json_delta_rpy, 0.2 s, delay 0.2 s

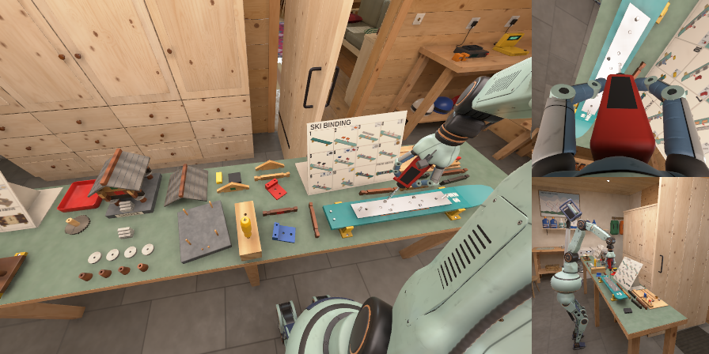R 335 -297 228, 0 2 -100, 100 -1 0, 39, tips 0 -29 145, 24 15 146, -21 13 145. Base. Head -9 52. Camera 47 198 678, 61 -9 -78, -15 -99 0

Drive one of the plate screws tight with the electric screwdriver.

{"arm": {"grip": 0.17}}
